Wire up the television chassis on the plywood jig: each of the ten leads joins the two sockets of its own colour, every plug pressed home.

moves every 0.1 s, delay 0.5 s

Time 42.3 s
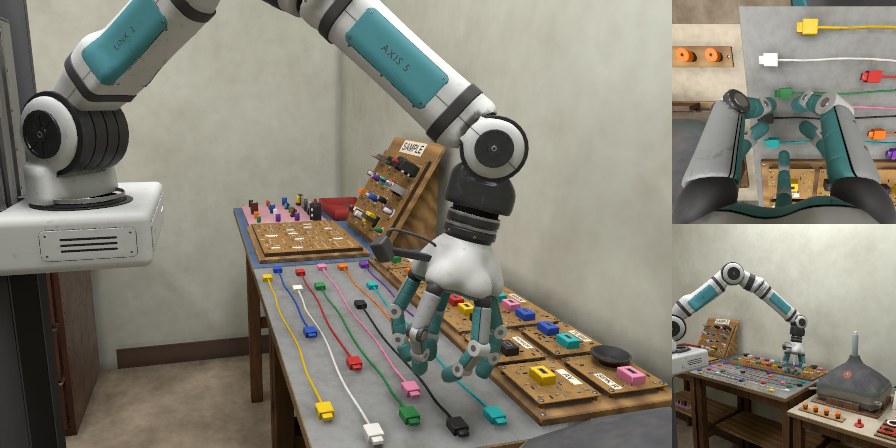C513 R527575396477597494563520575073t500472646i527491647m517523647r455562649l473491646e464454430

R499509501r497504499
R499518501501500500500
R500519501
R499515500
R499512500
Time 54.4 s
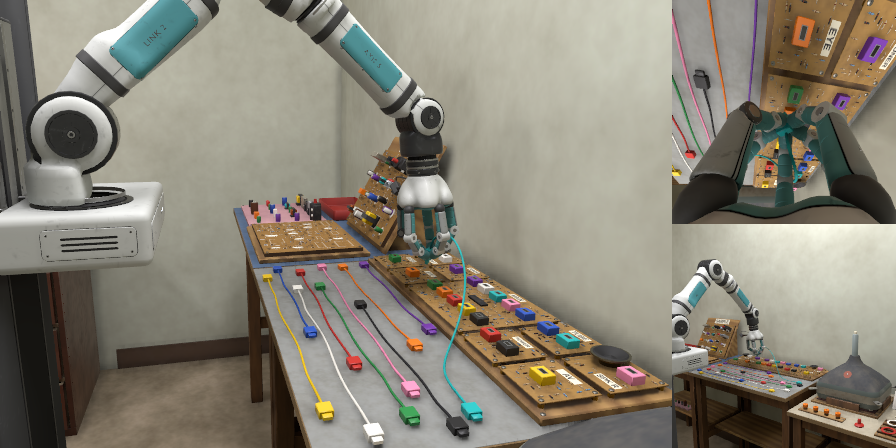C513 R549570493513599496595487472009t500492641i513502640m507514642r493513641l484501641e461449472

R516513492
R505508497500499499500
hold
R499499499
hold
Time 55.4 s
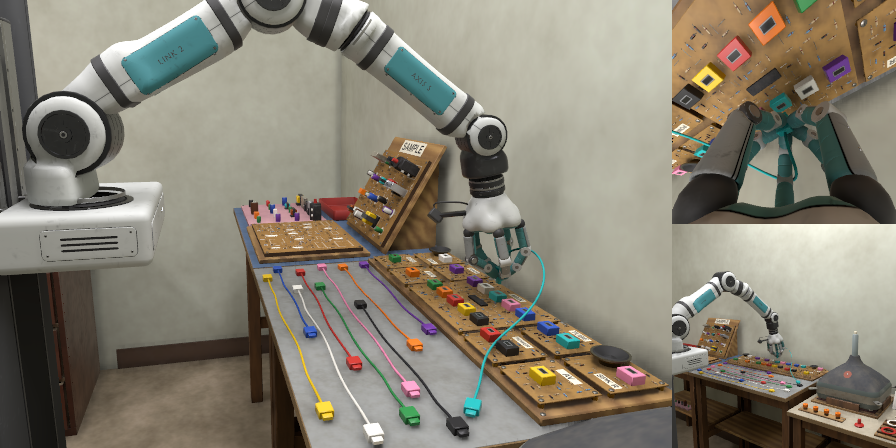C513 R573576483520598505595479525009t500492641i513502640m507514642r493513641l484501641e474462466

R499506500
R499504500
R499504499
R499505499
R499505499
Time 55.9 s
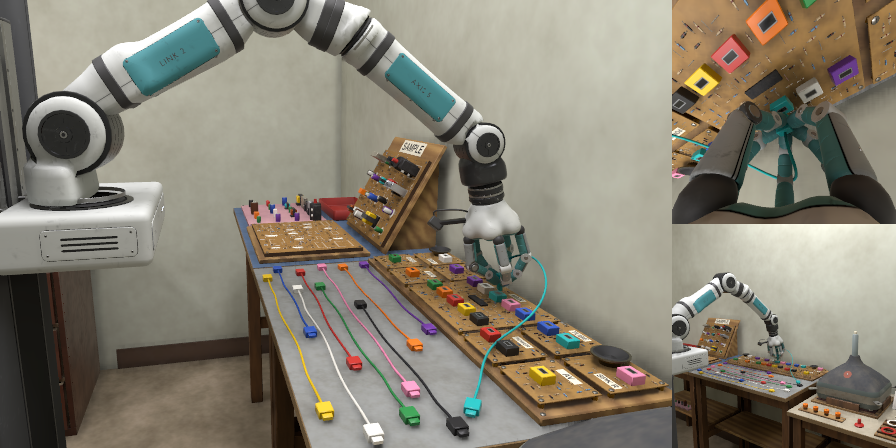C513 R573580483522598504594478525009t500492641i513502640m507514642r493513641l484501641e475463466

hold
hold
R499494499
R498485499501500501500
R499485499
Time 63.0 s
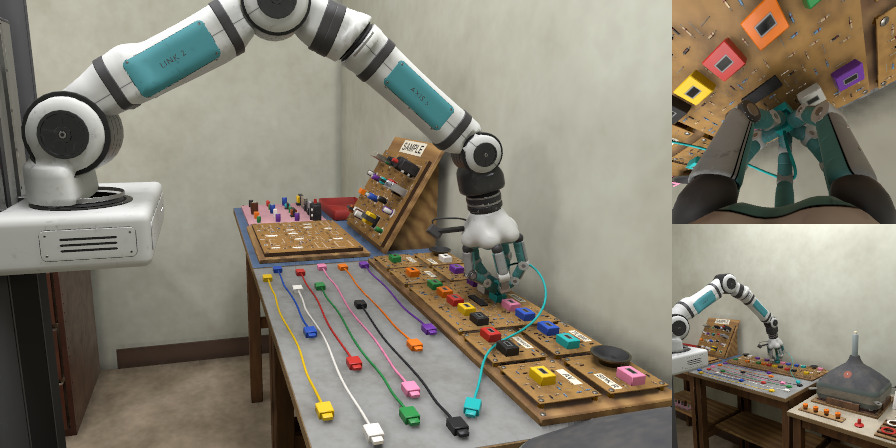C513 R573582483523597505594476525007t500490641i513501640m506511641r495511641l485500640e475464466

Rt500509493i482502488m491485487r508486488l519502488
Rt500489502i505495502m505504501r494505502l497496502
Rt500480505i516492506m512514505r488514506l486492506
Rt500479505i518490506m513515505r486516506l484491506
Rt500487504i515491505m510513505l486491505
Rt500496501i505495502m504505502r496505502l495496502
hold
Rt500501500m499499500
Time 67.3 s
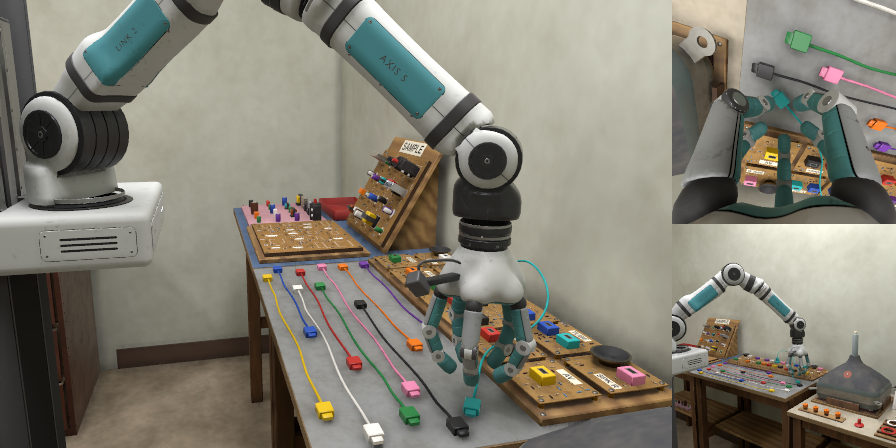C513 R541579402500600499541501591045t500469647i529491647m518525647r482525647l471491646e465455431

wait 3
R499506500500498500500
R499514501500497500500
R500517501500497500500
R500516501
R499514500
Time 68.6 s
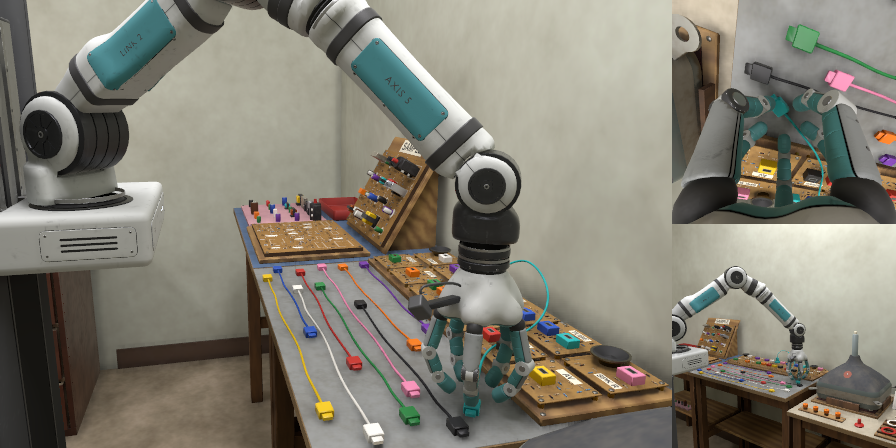C513 R542588402499600499537501593045t500469647i529491647m518525647r482525647l471491646e468459430

hold
Ri491503501l509503501
Ri484505495l516505495
Ri481506491l519506491
Ri481506490l519506490
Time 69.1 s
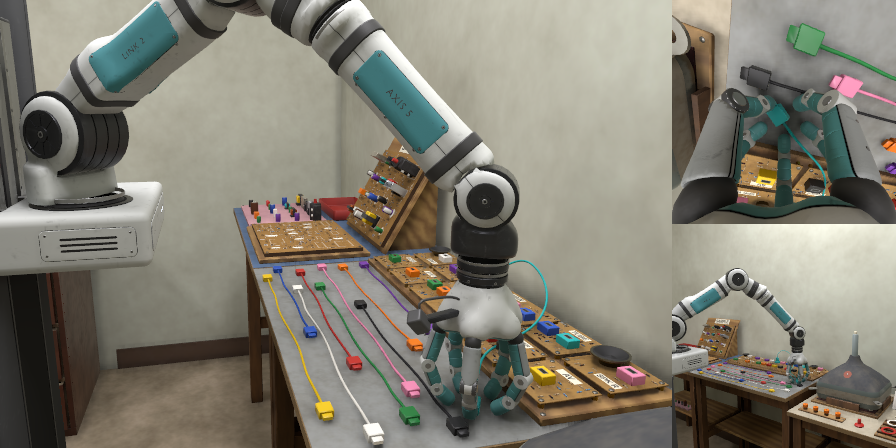C513 R542590402499600499538501593045t500469647i529491647m518525647r482525647l471491646e469461429

Ri482506488l518505488
Ri482504488l518504488
Rl518502488
Ri482501488
hold
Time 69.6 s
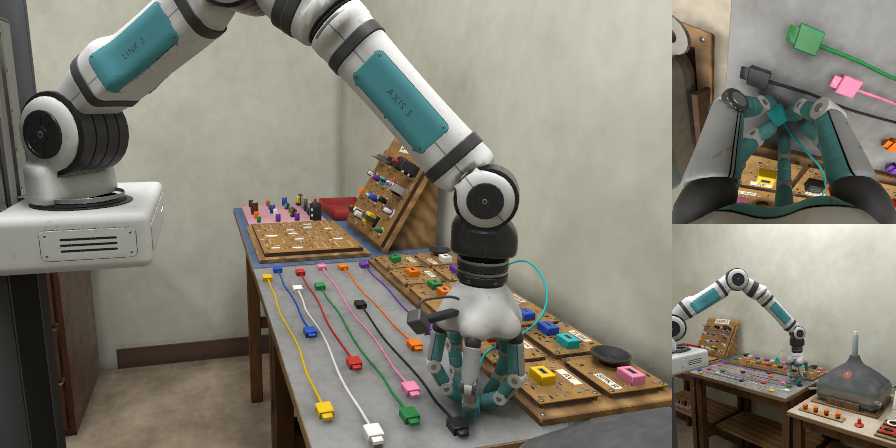C513 R542590402499600499538501593045t500469647i515497642m518525647r482525647l485497642e469461429

hold
R502489509
R505480515
R503485512
R500495504
R499499500
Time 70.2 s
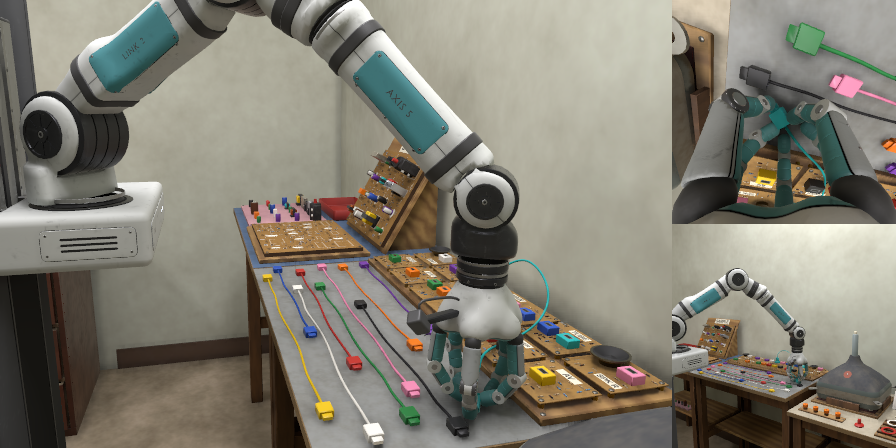C513 R542590403499600499538501593045t500469647i515498641m518525647r482525647l485498641e469461429

hold
Rt500510500m494492501r506491500
Rt500518500m493491500r506492501
Rt500527489m488484490r512483490
Rt500531484m488484490r512483490
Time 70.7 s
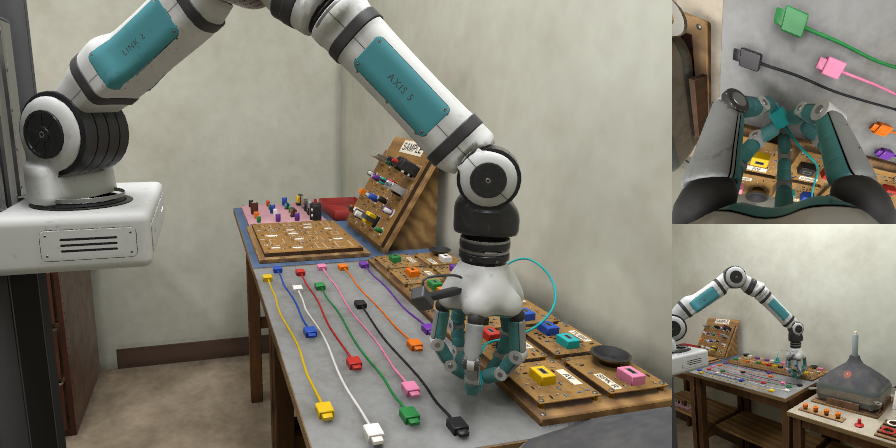C513 R543585407499600499538501593045t500469647i515498641m518525647r482525647l485498641e468458432

Rt500529481i482498489m489484488r511484488l518497489
Rt500515491i481499488m491484487r509484487l519499488
Rt500514491i480500487m492483487l520499487
Rt500514491l520500487
Rm492485489r508485489
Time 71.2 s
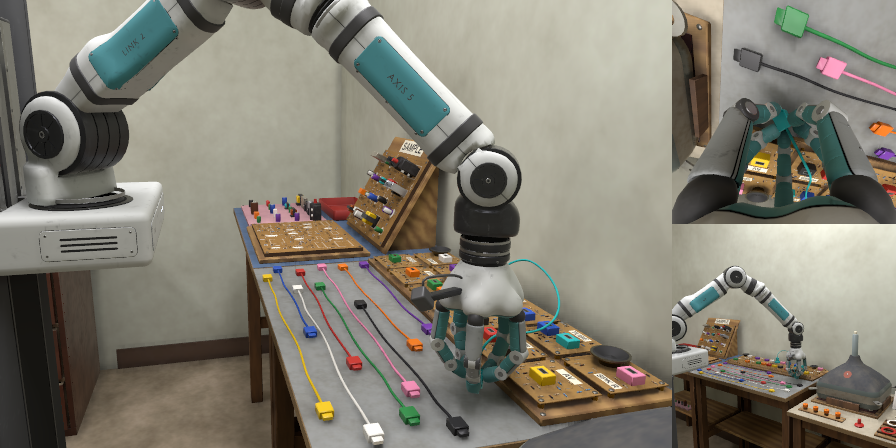C513 R543585407499600499538501593010t500490642i514500641m507513642r492513642l485500641e468458432

hold
hold
hold
hold
hold
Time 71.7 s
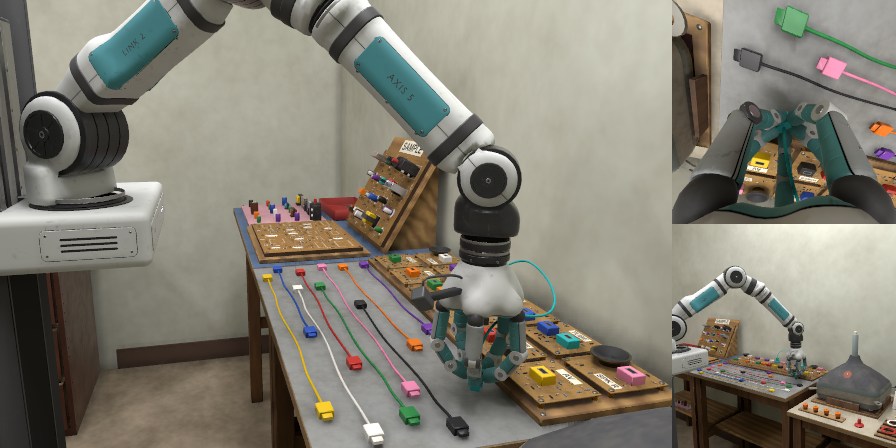C513 R543585407499600499538501593008t500490644i514499641m507511641r493511641l486499641e468458432

hold
R499490500
R501480502500502500500
R511467509500512500500
R523461517500523500500
R536470526500531500500
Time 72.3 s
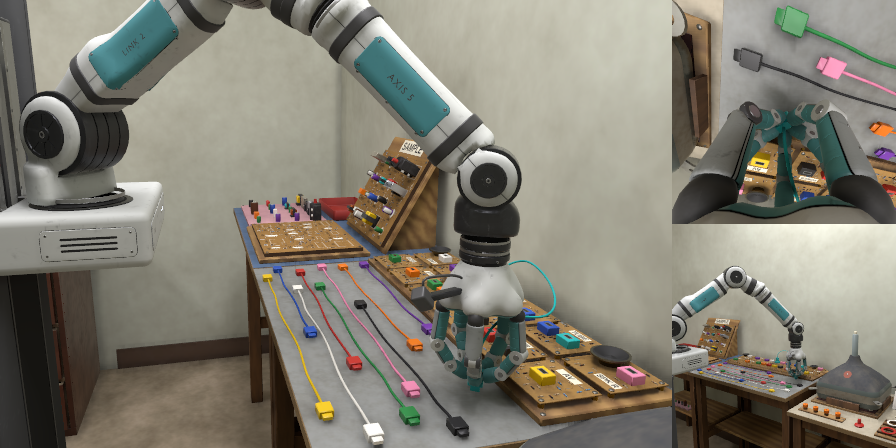C513 R543585407499600499538501593008t500490644i514499641m507511641r493511641l486499641e468458432

R546485533500536500500
R550495537500538500500
R550499537500537500500
R544501532500528499500
R537503527500519499500
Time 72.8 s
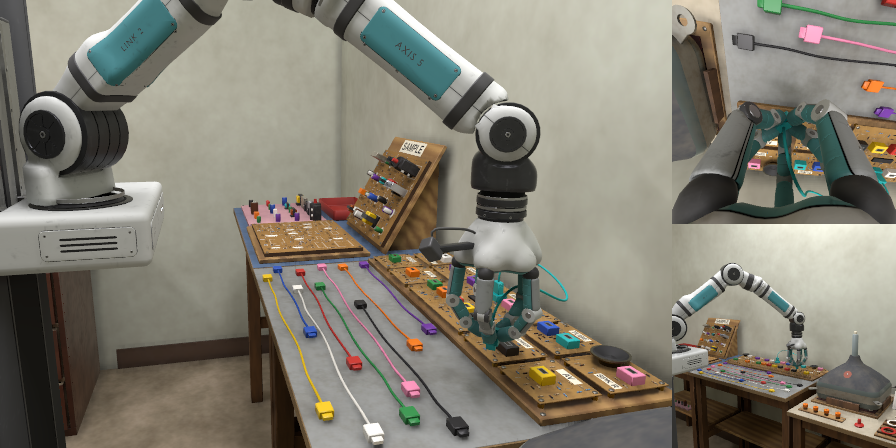C513 R553570413499600499564501577008t500490644i514499641m506511641r493511641l486499641e468456436

R530505522500513499500
R520510514
R510511507
R503506502501500499500
hold
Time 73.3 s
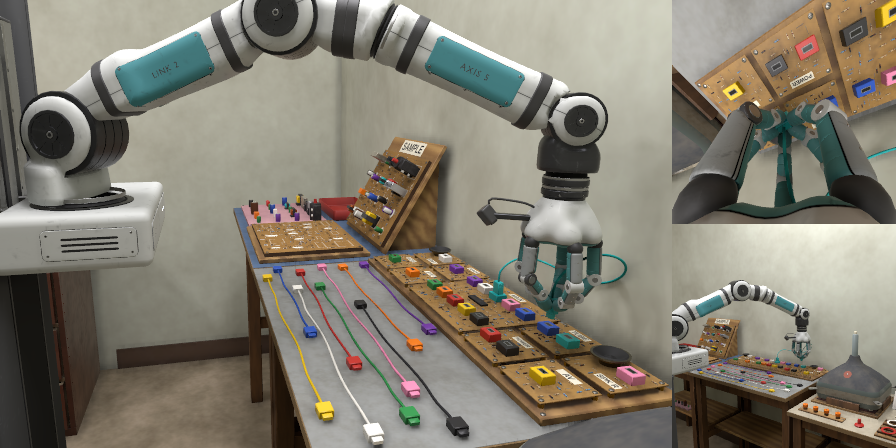C513 R580570433498600499596502527008t500490644i514499641m506511641r493511641l486499641e483478444

hold
hold
hold
R499503500500501499500
R499508499
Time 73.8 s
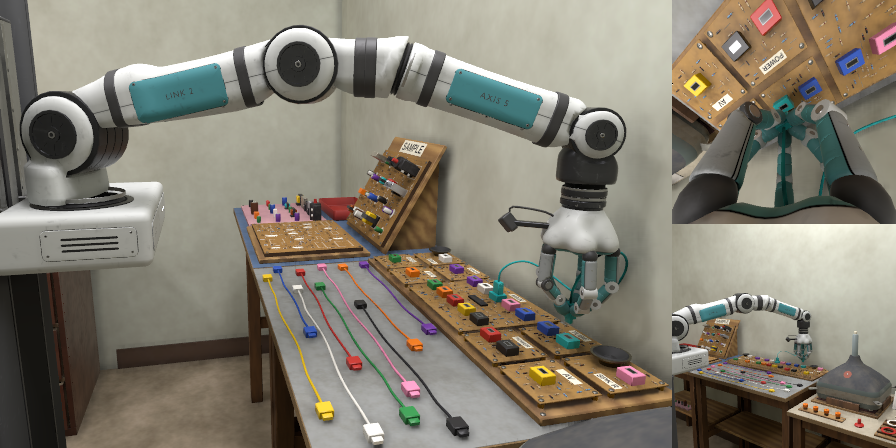C513 R585574435499600500597501524008t500490644i514499641m506511641r493511641l486499641e487488445

R499509499
R499508500
R499506500
R499505500
R499504500499501500500
R499503500
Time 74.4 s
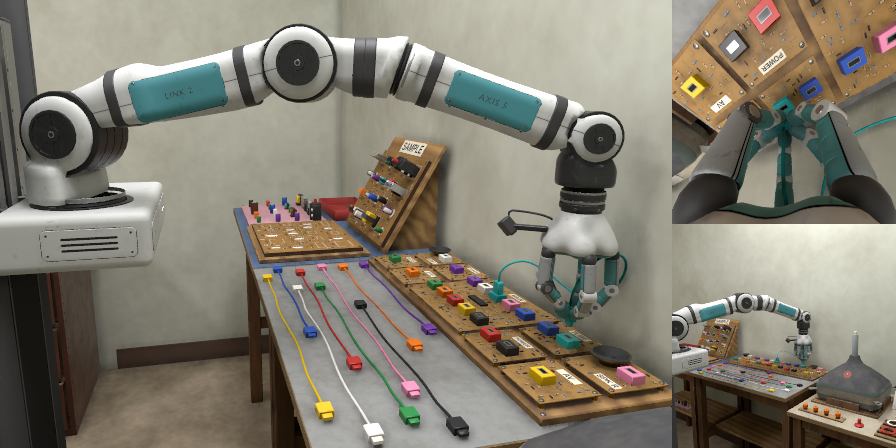C513 R585576435499600500597501523008t500490644i514499641m506511641r493511641l486499641e487489445

R499502500500500500500
hold
hold
Rt500507496i491499497m496493496r504492496l509499497
Rt500520486i475504483m486479482r514479482l525503483
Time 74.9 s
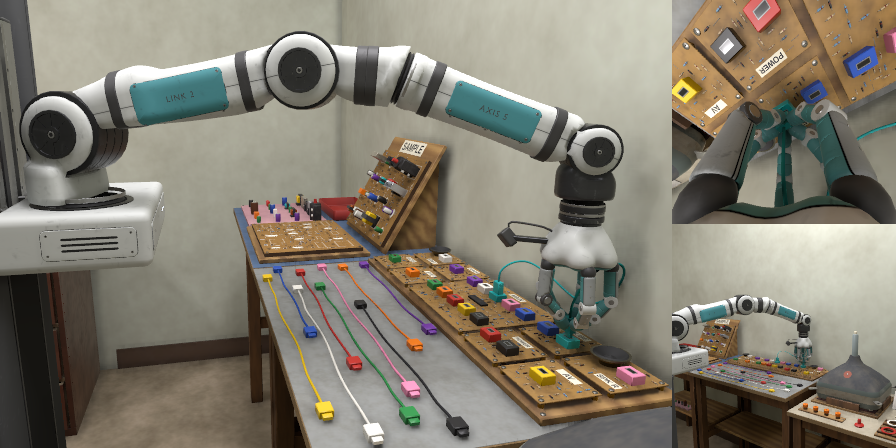C513 R585580435499600499597501522008t500490644i514499641m506511641r493511641l486499641e487491446

Rt500529475i464508467m479470466r521469465l536506467
Rt500530474m479470465l537507466
R498502500i464508467
R498504500m480470466l536507467
R498506500
R497508500
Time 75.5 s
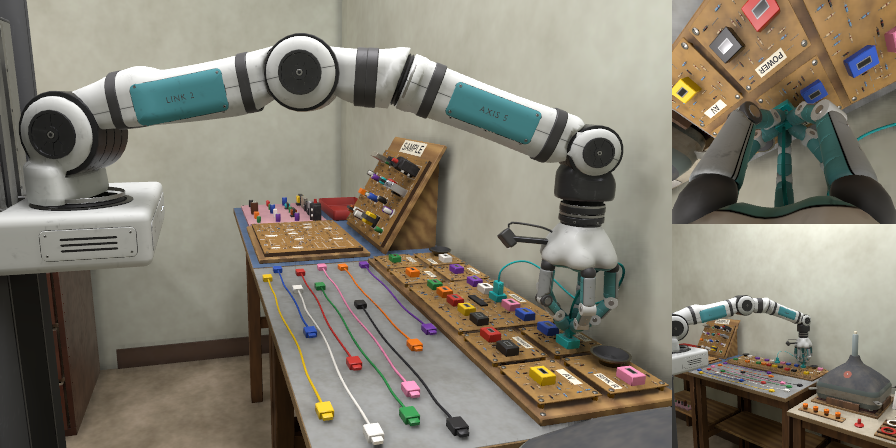C513 R585580435500600499597501523007t500489644i514499641m506510641r494510642l486499641e487491445

R497510500
R498512499
R498514499
R497515499
R497517500
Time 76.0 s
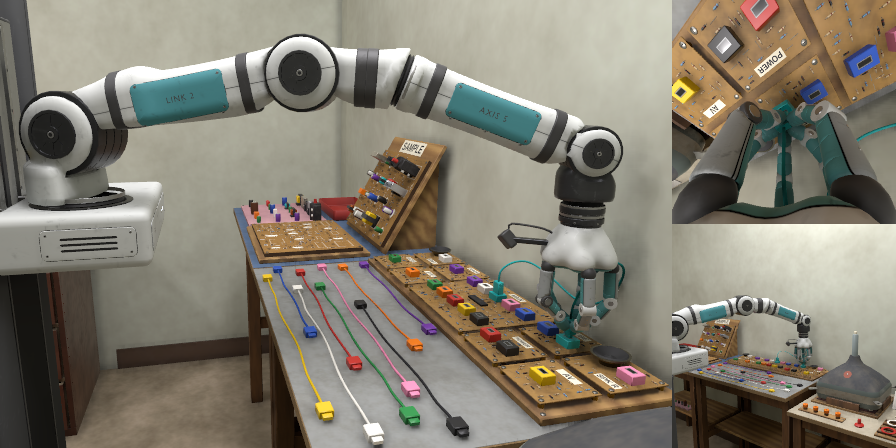C513 R585580435500600499597500523006t500490643i514500641m505510641r494510641l486499641e487491445

R497519500
R498519499
R498520499
R498523499
R498525500
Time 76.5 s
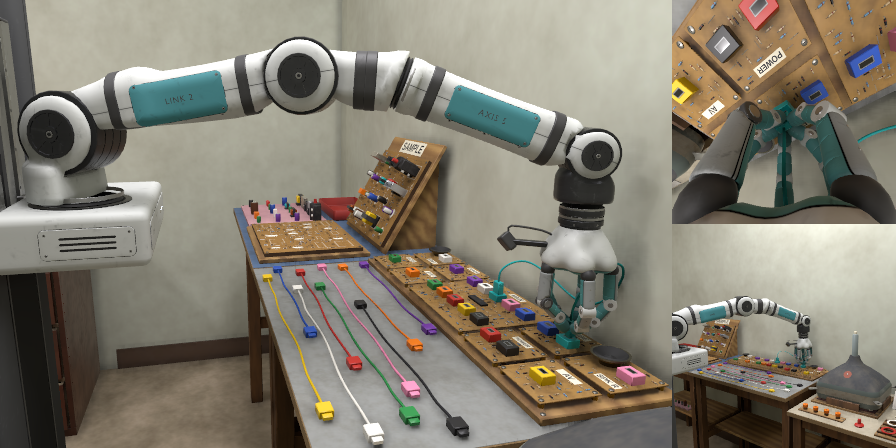C513 R585582435500600499597500523006t500490643i514500641m505510641r494510641l486500641e488493445

R498526500
hold
R502502499500500500500
hold
hold
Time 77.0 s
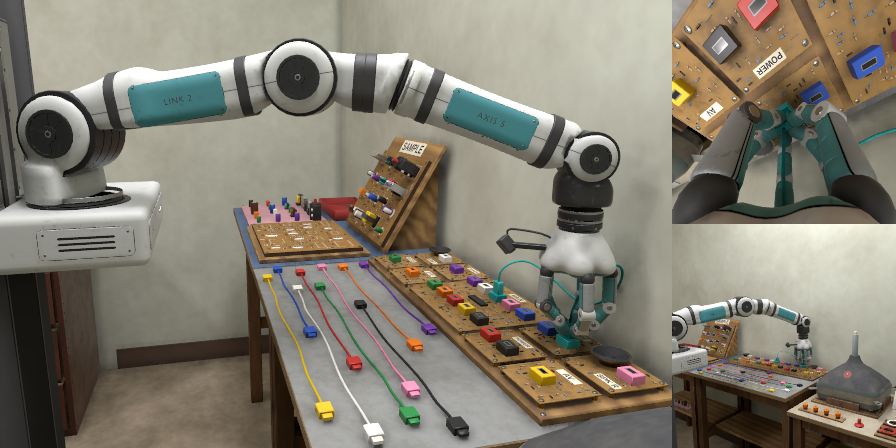C513 R585582435501600499597499523006t500490643i514500641m505510641r494510641l486500641e488493445

hold
hold
hold
R500499499500500500500
hold
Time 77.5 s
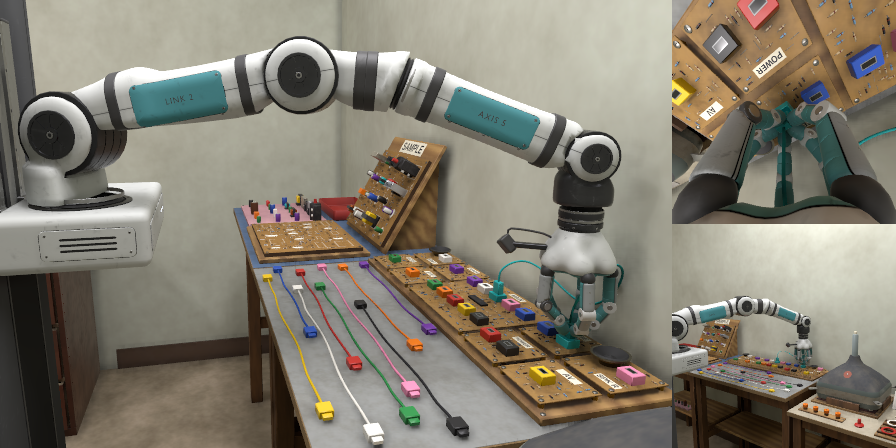C513 R585582435501600500597499523006t500489643i514500641m505510641r494510641l486499641e487492445

hold
hold
R499499500500500500500
hold
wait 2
Rt500528476i465508468m481471467r520471466l536506468
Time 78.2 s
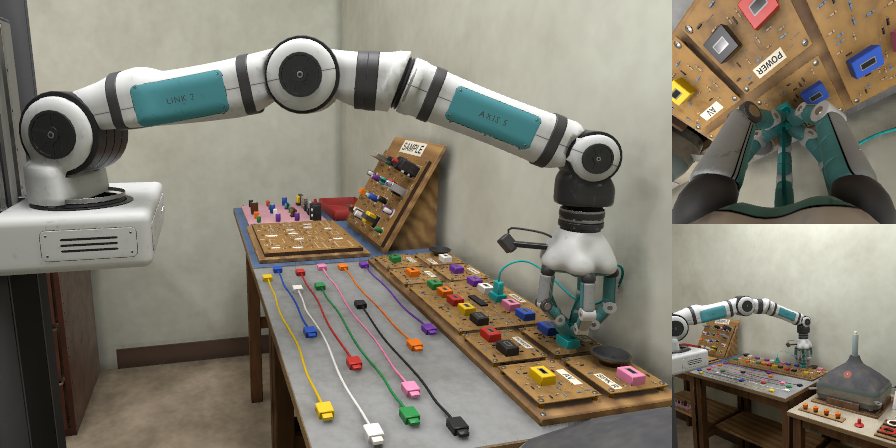C513 R585582435500600500597500523006t500490643i514500641m505510641r494510642l486499641e487492445

Rt500517486i476504482m488480481r513480480l525504482
Rt500495499i498497499m502500499r499500498l502497499
Rt500480503i515492505m512514505r488514505l486492505
Rt500479504i517491506m514517506r487517506l483491506
Rt500482504i518490506m514518506r488516506l482491506
Rt500494501i508496502m506508502r495508502l492496502
Ri502499500m501502500r499502500l498499500
hold
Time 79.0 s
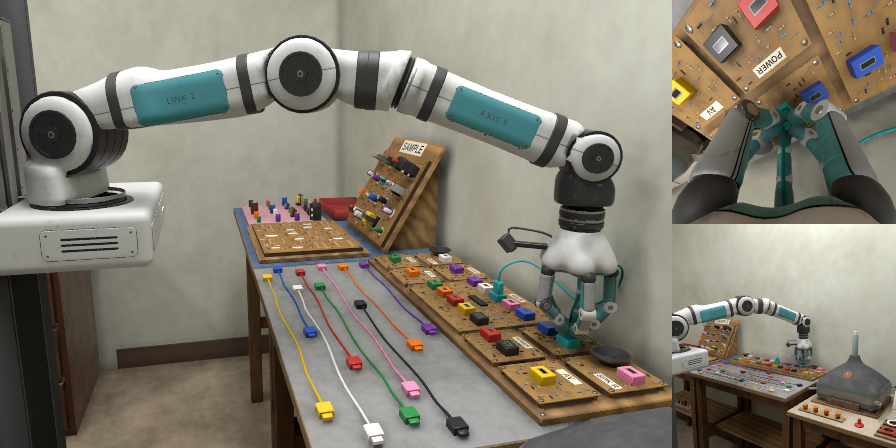C513 R586581435500600500597500523014t500484643i516497642m508512642r492512642l484497642e487492445

Rt500501500i499501500m499499500l501501500
hold
R500501499i499500500m500499500
R501502499500500499500
R500501500
R499498500
R499495500
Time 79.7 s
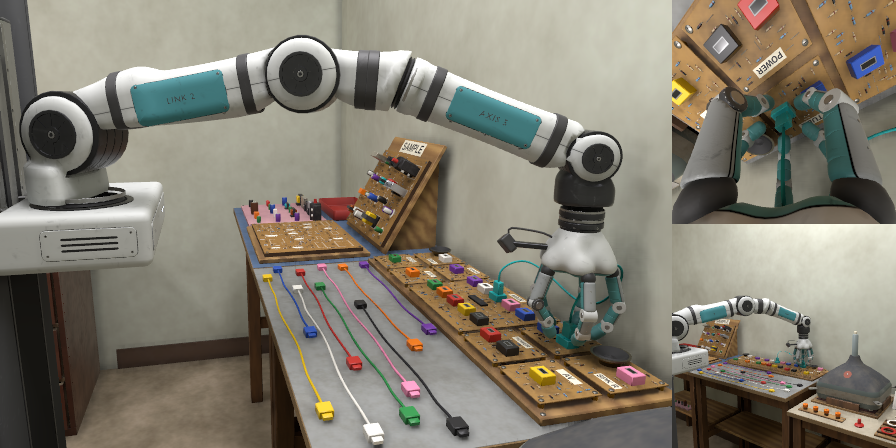C513 R585582435500600500597500523048t500468647i531490647m519526647r481526647l469490647e487492445

R499492500
R499488500
R497484500
R492481498
R484481496
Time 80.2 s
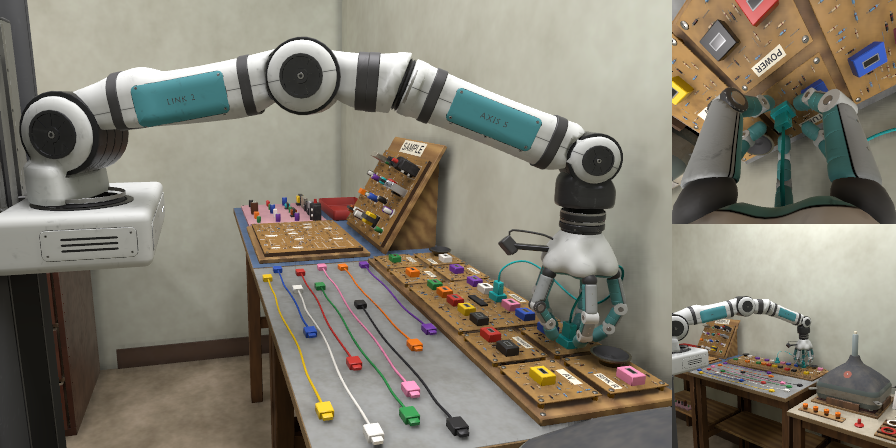C513 R586582435501600500597499523048t500468647i530490647m519526647r481526647l470490647e487492445

R472483494500499500500
R461485493500498501500
R454489498501495502500
R447497510502488505500
R442503521502482508500
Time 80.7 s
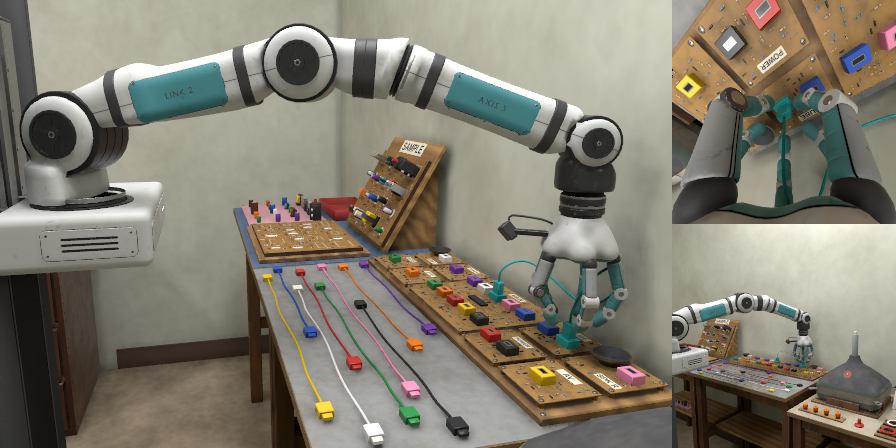C513 R583574434501600500597499523048t500468647i530490647m519526647r481526647l470490647e485482445

R442505527501479509500
R444505531501478510500
R444505532500478510500
R444506532500479509500
R445507531499481508500
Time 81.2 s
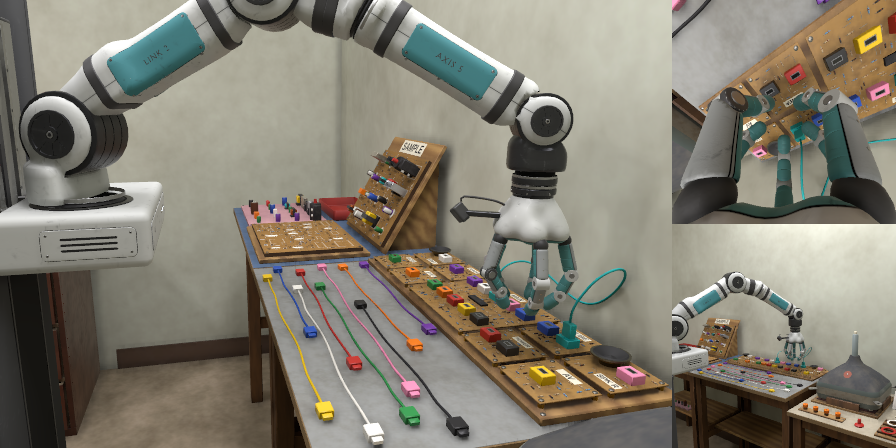C513 R557570438495600501592504539048t500469647i530490647m519526647r481526647l470490647e471458446

R454509526499486506500
R470512516500494504500
R485512507500499502500
R495506502
hold
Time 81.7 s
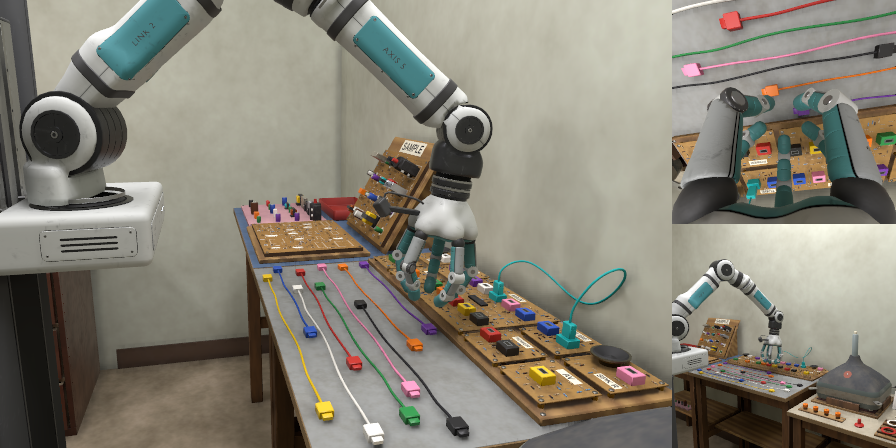C513 R526574455480598496568517571048t500468647i530490647m519526647r481526647l470490647e461446456

hold
hold
hold
R499500499
hold
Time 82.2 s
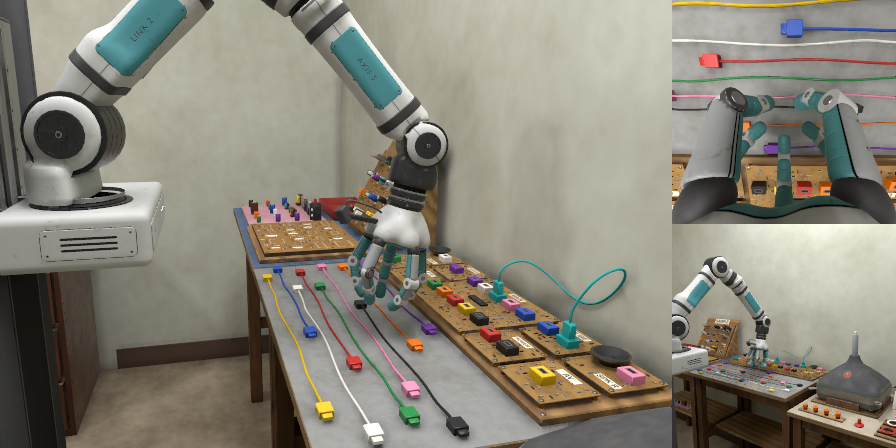C513 R518578460477597494563520575048t500469647i530490647m519526647r481526647l470490647e460445458

hold
R500499499
hold
Rr493509500
Rr489515502
Rr486518503
Rr486518502
Rr486519500
Rr488517499
Rr490514499
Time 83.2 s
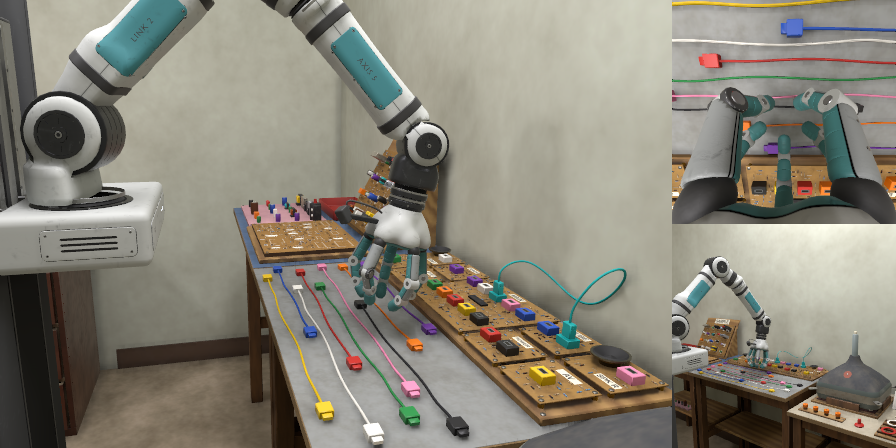C513 R518578460476597494563520575051t500468647i530490647m519526647r479529647l470490647e460446458

Rr493510499
Rr494508499
Rr495507499
Rr495507499
Rr496506499
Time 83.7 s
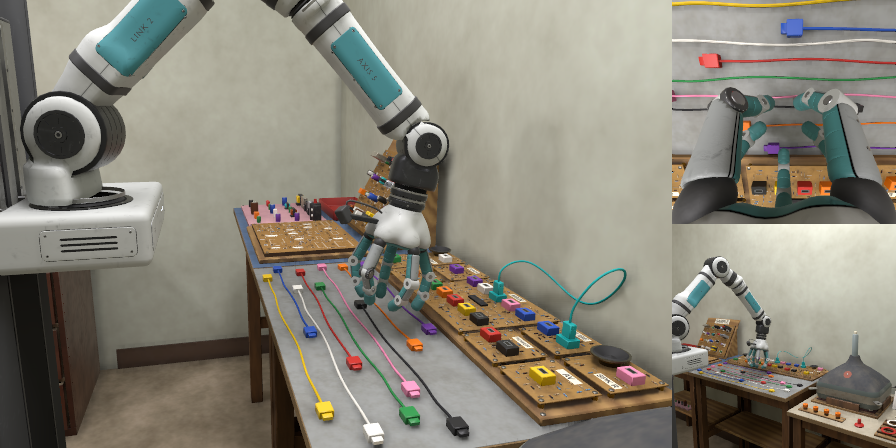C513 R518578460477597494563520575073t500468647i530490647m519526647r459556649l470490647e460446458

Rr497505499
R499500499r498503499
R498507500
R496515500
R497515500
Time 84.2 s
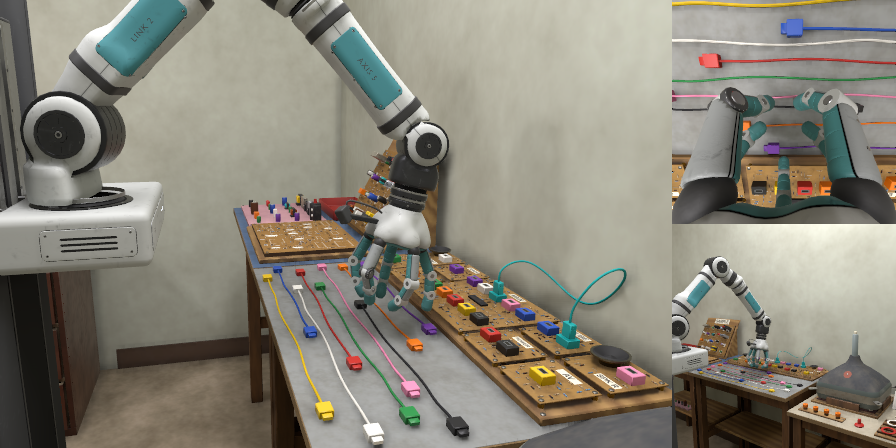C513 R518578460477597494563520575083t500468647i530490647m519526647r450569648l470490647e460446458

R499511500
R500507500
R499503499
R493501498
R487500496501500500500
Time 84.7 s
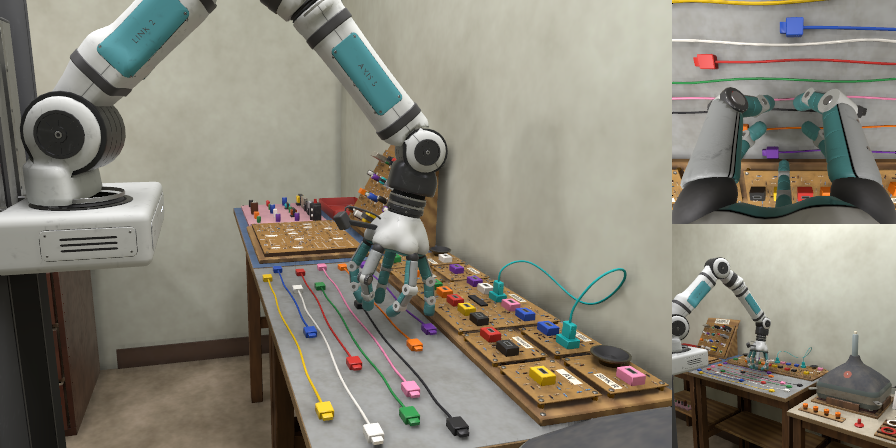C513 R517582460476597494563520575086t500468647i530490647m519526647r447573647l470490647e462448458

R485499495
R485499496
R491497498
R498494499
R500495499
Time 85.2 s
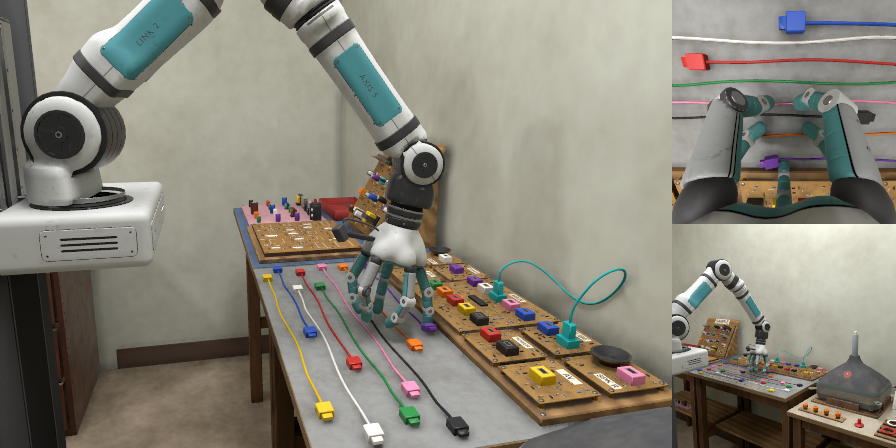C513 R515585459477597495563519575087t500468647i530490647m519526647r446574646l470490647e462447458

R500497499
hold
hold
R499493500500498500500t500501500i498501500m499499500r501498500l502501500
R500487500500495499500t500502500r503496500
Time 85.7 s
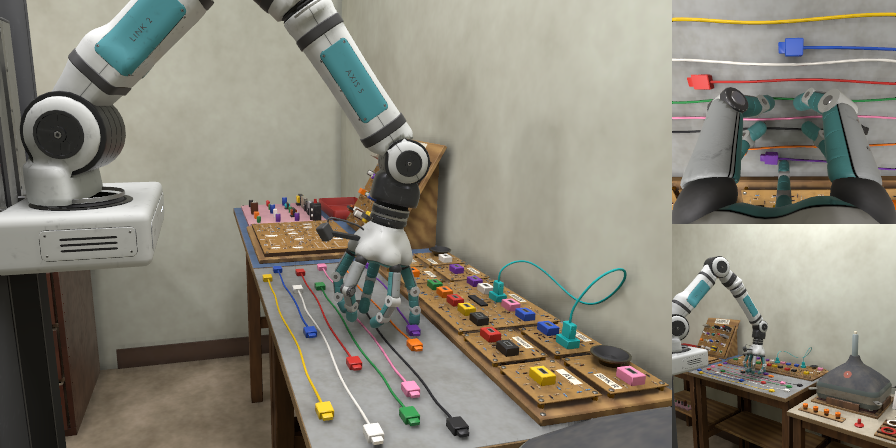C513 R511584458477597495563519575087t500468647i530490647m519526647r447573646l470490647e460445458

R504482500501487496500m499499500r505493500
R509481501502479494500m499499500r506492500l501500500
R514485501503476494500r506492500
R517491501503475494500r506492500
R520495501504475494500r506491500
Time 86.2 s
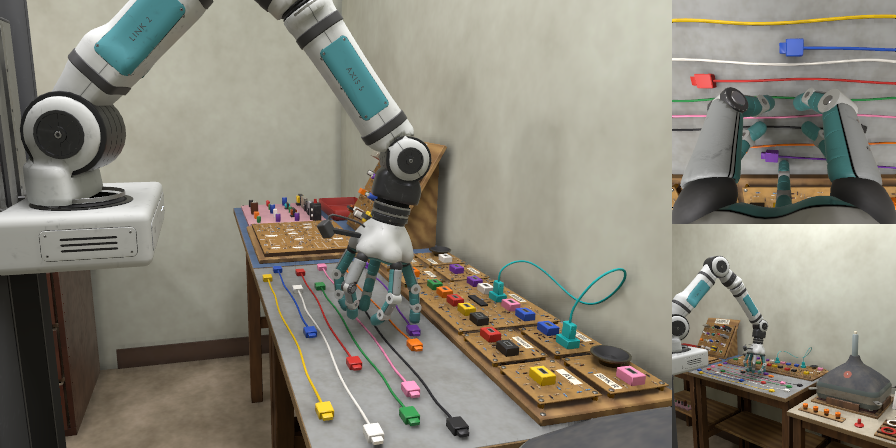C513 R511582458477597494561519577085t500469647i530490647m519525647r448572647l470491647e458444458

R520498502505475494500r507491500
R521501501505475495500r507491500
R521503501505477496500r507491500
R515506500504484497500r507490500
R508508499502492498500r507490500
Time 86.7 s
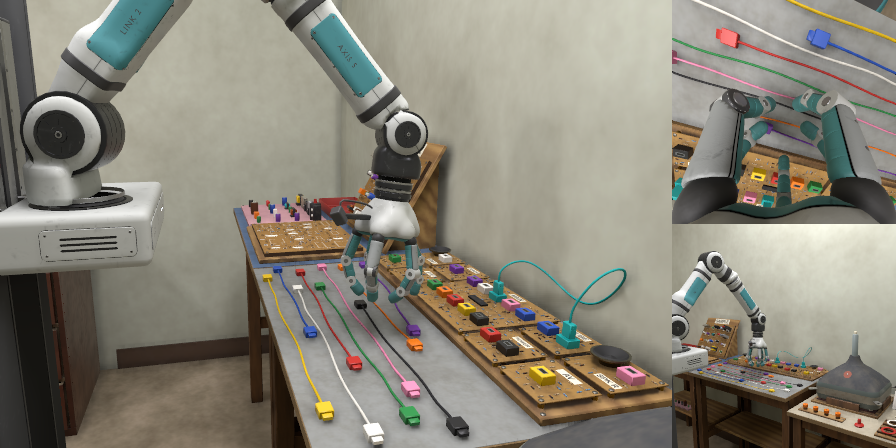C513 R519575459490599492527510596073t500470647i528491647m518524647r456560647l472491647e453440458

R503506500r507490500
R501501500r507491500
Rr507491500
Rr507490500
Rr507490500
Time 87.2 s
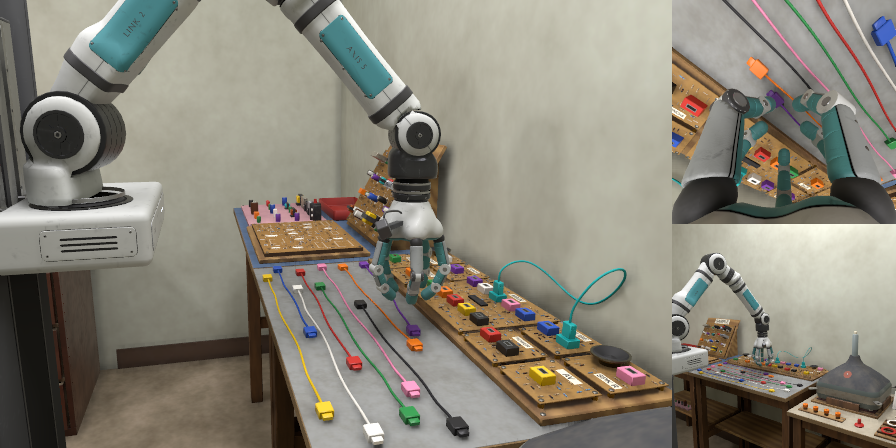C513 R529577460499600498489502599062t500470647i528491647m518524647r466546647l472491647e457443457

Rr507490500
hold
hold
R499507500500496500500
R499515500500493500500
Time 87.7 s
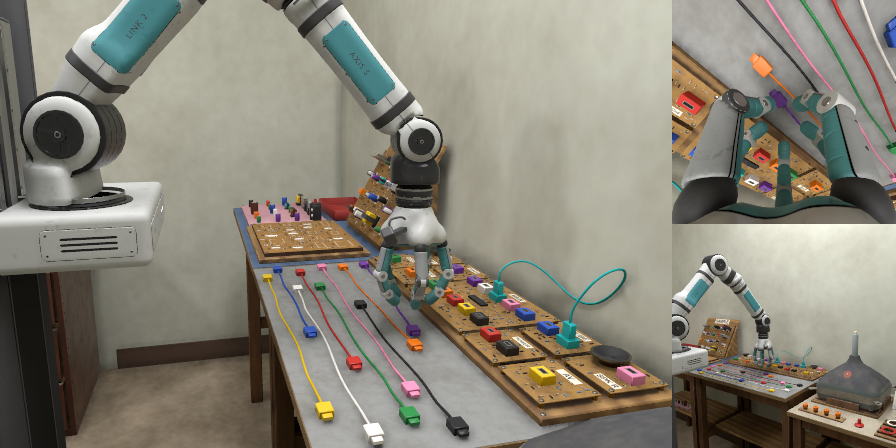C513 R530578460500600498488502599051t500470647i528491647m518524647r476533647l472491647e458443457

R500520500501493500500
R500519500501495499500
R499516499
R499512500
R499508500
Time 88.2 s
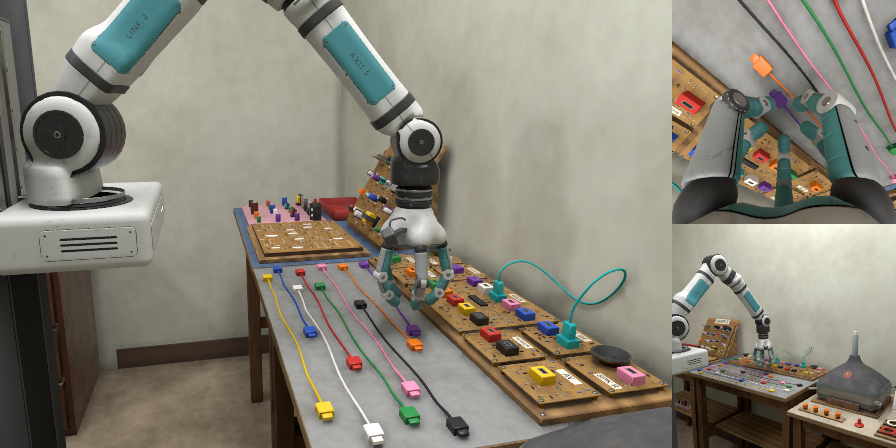C513 R530580460500600498485502599044t500470647i528491647m518524647r482524647l472491647e459445457

R499504499
hold
R499501499
hold
hold
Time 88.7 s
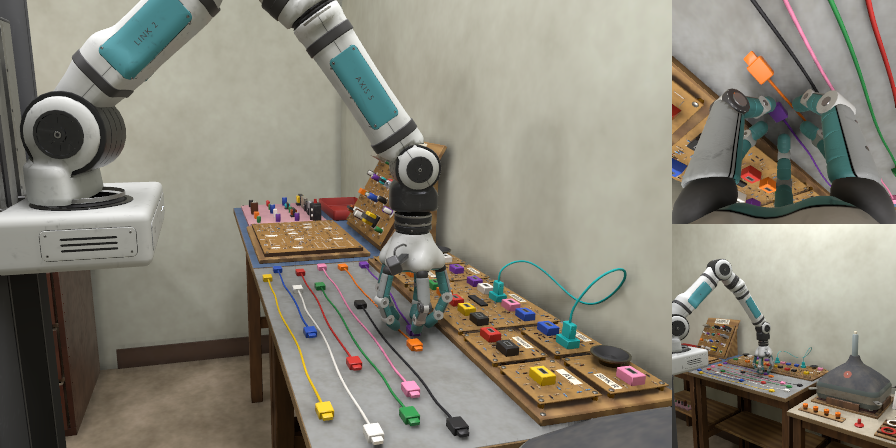C513 R530590460501600499479501598044t500470647i528491647m518524647r482524647l472491647e464449457

Ri491503501l509503501
Ri482506493l518506493
Ri481506490l519506490
Ri481506489l519506489
Ri482505488l518505488
Ri482503488l518503488
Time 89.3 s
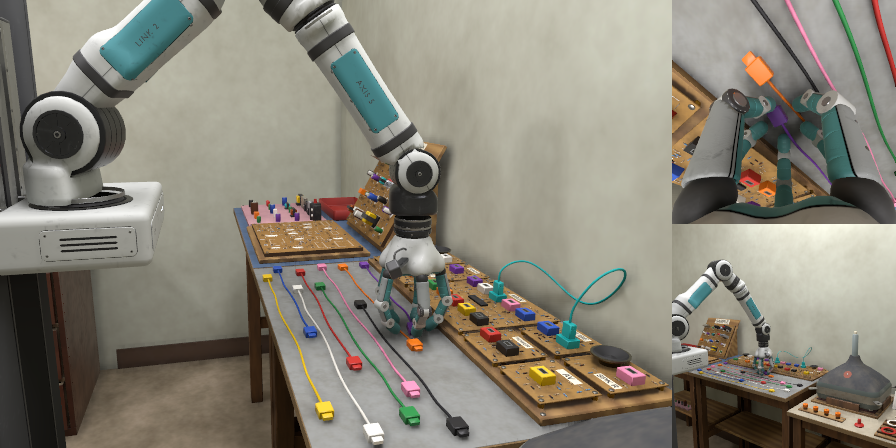C513 R530590460501600499479501598044t500470647i528491647m517525647r482524647l472491647e464449457

hold
Ri482501488l518501488
hold
hold
R498490508
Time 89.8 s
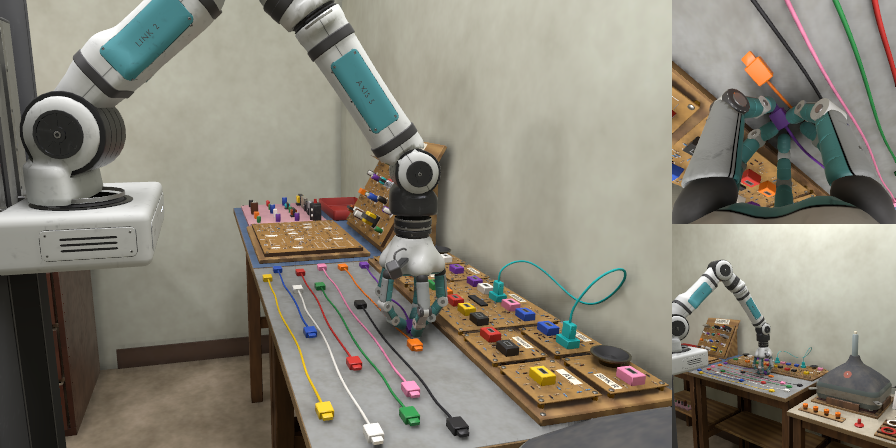C513 R530590460500600499479501598044t500470647i515498642m517524647r482524647l485498642e464449457

R497482515
R497485512
hold
hold
hold
hold
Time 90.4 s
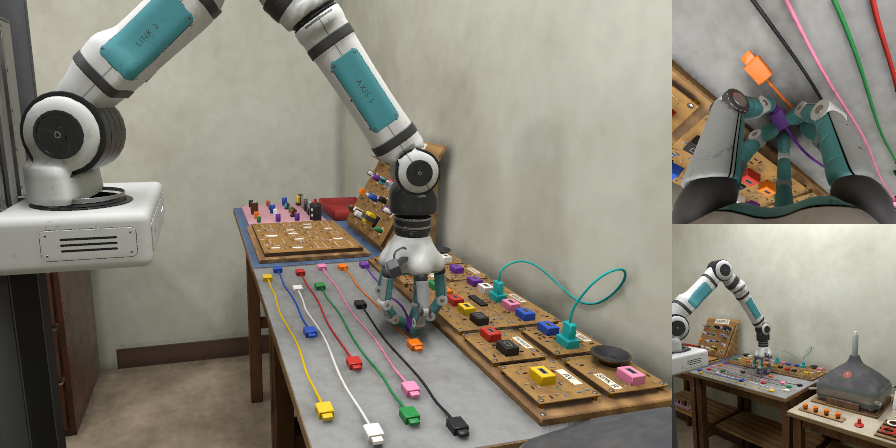C513 R530586463501600499479501598044t500470647i514498641m517524647r482524647l485498642e462447459

Rt500513502m494492501r506492501
Rt500522495m490486494r510486494
Rt500529487m488483490r512484490
Rt500532479m488484489r512484489
Rt500529481i482498489m489484488r511484488l518498489
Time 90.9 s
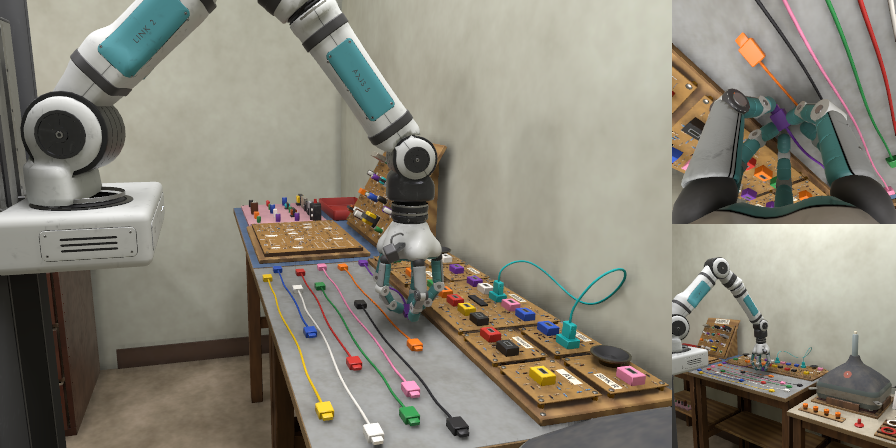C513 R529585465501600499479501598044t500470647i514498641m517524647r482524647l485498642e461446459

Rt500516489i481499488m491484487r509484487l519499488
Rt500514490m492483487r508483487l520499487
Rt500514491i480500487m492484488r508484488l520500487
hold
hold
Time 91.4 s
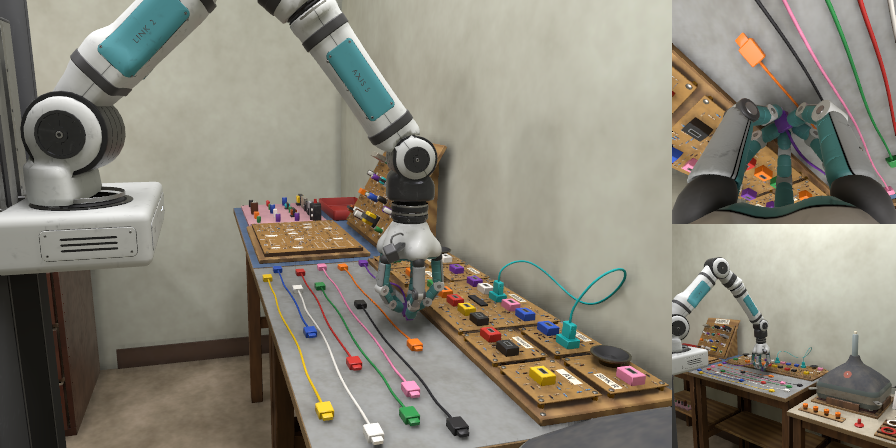C513 R529585465501600499479501598011t500491642i514500640m508513642r492513642l485500641e461446459

hold
hold
hold
hold
R499491499
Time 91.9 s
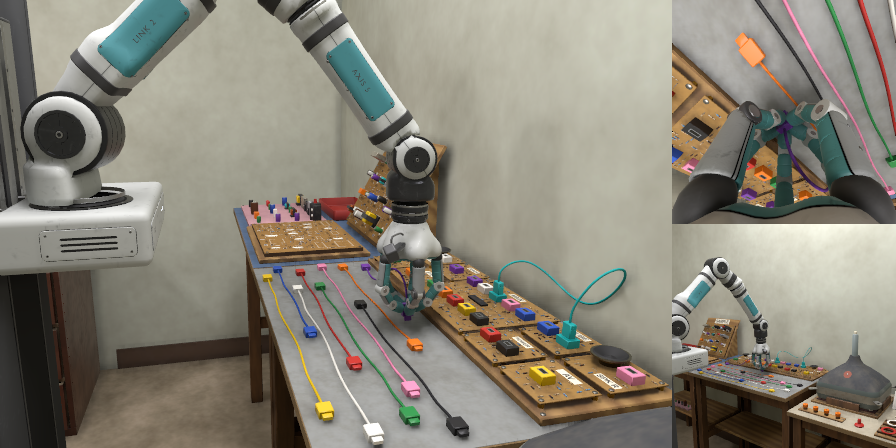C513 R529585465501600499479501598009t500489643i514499641m507511641r493511641l485498641e461446459

R497482496
R487475484500503500500
R477474470500507501500
R469481459501512501500
R464492453502518500500
R462498451502521500500
